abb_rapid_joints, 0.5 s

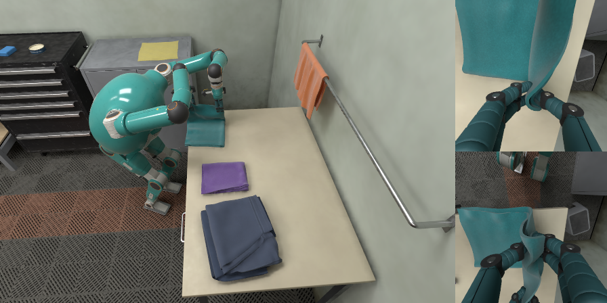R joints 141 29 -68 113 104 -92 6, 319 101 916, 13 8 -99, -36 93 2, 1, tips 0 -9 146, 12 10 148, -12 9 148. L joints 122 65 -59 113 102 -105 10, 470 137 914, 7 3 -100, -37 93 0, 0, tips 0 12 147, 12 -5 148, -12 -6 147. Torso joints 304. Base. Camera 852 -925 1802, -20 64 -74, 95 30 0
T_ROB_R: MoveAbsJ [141.3,28.7,-67.6,113.4,103.7,-91.5,6.2], vmax, fine, tool0;
T_ROB_R: g_MoveTo 0.9;
T_ROB_R: Set_thumb [0.0,-8.7,146.1];
T_ROB_R: Set_index [11.5,10.0,147.8];
T_ROB_R: Set_middle [-11.5,8.7,147.9];
T_ROB_L: MoveAbsJ [122.0,65.1,-59.4,113.2,102.1,-104.9,9.6], vmax, fine, tool0;
T_ROB_L: g_MoveTo 0.3;
T_ROB_L: Set_thumb [0.0,12.0,146.6];
T_ROB_L: Set_index [11.5,-5.1,147.6];
T_ROB_L: Set_middle [-11.5,-5.9,146.6];
Set_torso [304.1];
Set_base [0.0,0.0,0.0];

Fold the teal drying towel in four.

T_ROB_R: MoveAbsJ [128.4,48.5,-60.6,129.0,101.1,-81.3,2.4], vmax, fine, tool0;
T_ROB_R: g_MoveTo 0.0;
T_ROB_R: Set_thumb [0.0,16.4,132.0];
T_ROB_R: Set_index [11.5,-10.8,137.6];
T_ROB_R: Set_middle [-11.5,-11.6,137.8];
T_ROB_L: MoveAbsJ [138.6,46.9,-82.1,94.9,106.9,-104.6,8.7], vmax, fine, tool0;
T_ROB_L: g_MoveTo 0.0;
T_ROB_L: Set_thumb [0.0,-14.8,131.8];
T_ROB_L: Set_index [11.5,16.0,135.9];
T_ROB_L: Set_middle [-11.5,12.8,136.7];
Set_base [0.2,0.1,0.0];
